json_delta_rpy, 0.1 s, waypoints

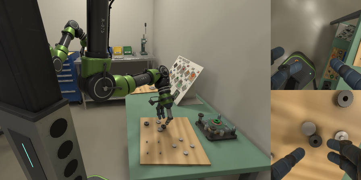R 276 -370 67, 1 0 -100, 71 70 1, 34, tips 0 -26 146, 12 25 147, -12 25 146. L 513 280 307, 18 3 -98, 66 -75 10, 57, tips 0 31 145, 12 -57 147, -12 -29 147. Base. Camera -345 -508 515, 82 40 -41, 42 -91 -3

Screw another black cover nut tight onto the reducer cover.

{"right": {"position": {"x": -3.3, "y": -1.1, "z": -0.6}, "rotation": {"roll": -0.4, "pitch": 0.5, "yaw": 0.7}, "thumb": {"thumb_x": 0.0, "thumb_y": -0.1, "thumb_z": 0.0}, "index": {"index_x": 0.0, "index_y": 0.1, "index_z": -0.1}, "middle": {"middle_x": 0.0, "middle_y": 0.1, "middle_z": -0.1}}, "left": {"position": {"x": -0.1, "y": -0.1, "z": 0.0}, "rotation": {"roll": -0.2, "pitch": 0.1, "yaw": -0.6}, "grip": 0.46, "thumb": {"thumb_x": 0.0, "thumb_y": 0.2, "thumb_z": 0.0}, "index": {"index_x": 0.0, "index_y": -0.5, "index_z": -0.8}, "middle": {"middle_x": 0.0, "middle_y": -0.5, "middle_z": -0.1}}, "base": {"forward": 0.0, "left": -0.3, "turn_left": 0.1}}
